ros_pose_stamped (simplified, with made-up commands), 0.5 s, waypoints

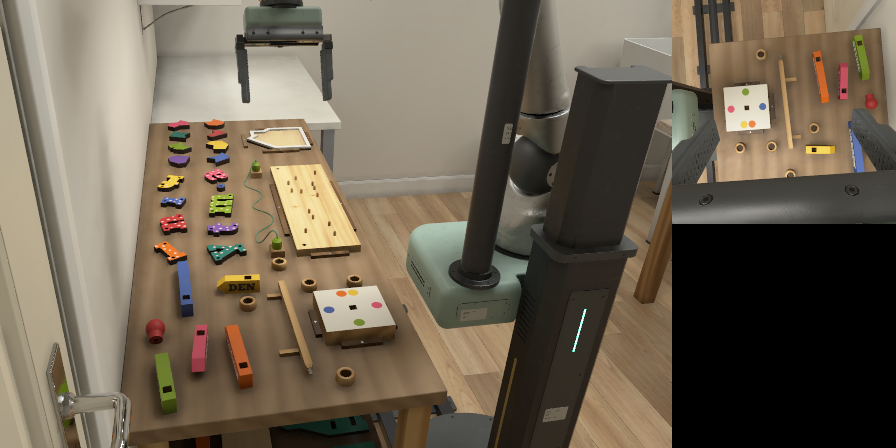R -14 475 404, -42 -1 -91, -1 100 0, 110. Base. Camera -915 607 679, 86 -21 -48, -21 -98 4
pose: {position: {x: -0.0136, y: 0.4746, z: 0.4043}, orientation: {x: 0.004, y: -0.976, z: 0.003, w: 0.217}}
gripper: {position: 0.1100}
base: {forward: 0.0000, left: 0.0000, turn_left: 0.000}

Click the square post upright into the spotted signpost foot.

pose: {position: {x: -0.0137, y: 0.4743, z: 0.3957}, orientation: {x: 0.004, y: -0.976, z: 0.003, w: 0.217}}
gripper: {position: 0.0700}
base: {forward: -0.0004, left: 0.0000, turn_left: 0.000}
